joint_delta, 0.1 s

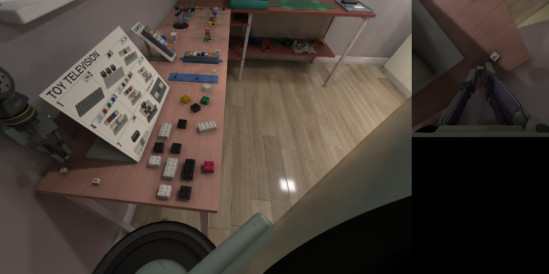R joints -65 97 81 98 81 98 134, 720 141 51, 0 0 -100, -22 98 0, 13. Torso joints 531. Base. Camera 218 -44 494, 51 -37 -78, -58 -81 0

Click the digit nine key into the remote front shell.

R452518480548470507456495 T501 B500500500
